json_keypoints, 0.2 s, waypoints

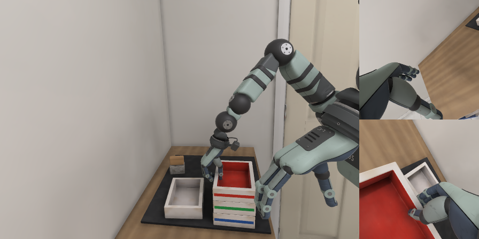R 497 -145 126, -32 -1 -95, 95 -2 -32, 9, tips 13 29 105, 17 52 106, 4 50 105, -11 46 102. L 433 297 330, 0 0 -100, -100 0 0, 81, tips 13 10 103, 18 -89 104, 3 -89 105, -11 -90 102. Base. Camera 579 604 547, 4 -96 -26, -100 -3 -7
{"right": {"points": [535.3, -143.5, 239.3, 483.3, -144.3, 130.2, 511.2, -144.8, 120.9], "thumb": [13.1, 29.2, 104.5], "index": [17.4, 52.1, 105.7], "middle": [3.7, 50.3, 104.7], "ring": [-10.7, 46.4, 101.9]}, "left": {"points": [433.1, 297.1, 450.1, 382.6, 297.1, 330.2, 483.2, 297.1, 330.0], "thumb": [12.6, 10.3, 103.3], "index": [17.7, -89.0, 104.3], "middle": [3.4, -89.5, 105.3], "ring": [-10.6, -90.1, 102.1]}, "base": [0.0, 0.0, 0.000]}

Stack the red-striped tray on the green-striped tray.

{"right": {"points": [535.6, -144.2, 239.6, 487.5, -145.0, 129.2, 506.4, -145.3, 122.8], "thumb": [12.4, 44.6, 99.0], "index": [17.1, 41.7, 102.1], "middle": [3.2, 45.1, 102.4], "ring": [-10.3, 43.7, 100.9]}, "left": {"points": [433.0, 296.8, 450.2, 382.6, 296.9, 330.2, 483.2, 296.9, 330.1]}, "base": [-0.1, -0.2, 0.000]}
